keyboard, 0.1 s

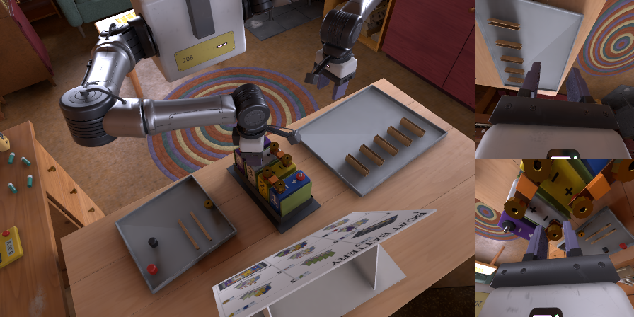R -20 647 505, 0 100 0, -10 0 -99, 30. L 198 591 678, 0 100 0, -56 0 83, 47. Base. Camera 799, -8 79 61, 100 10 0

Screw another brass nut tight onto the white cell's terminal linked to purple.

R> x30
